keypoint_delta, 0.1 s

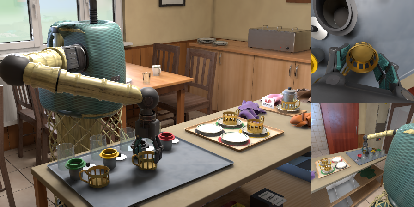R -33 614 1350, -1 100 0, 92 1 -39, 75. Base. Camera 669, 0 29 96, 100 1 0

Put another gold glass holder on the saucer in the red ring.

R503477502505499498495499501 B500500500
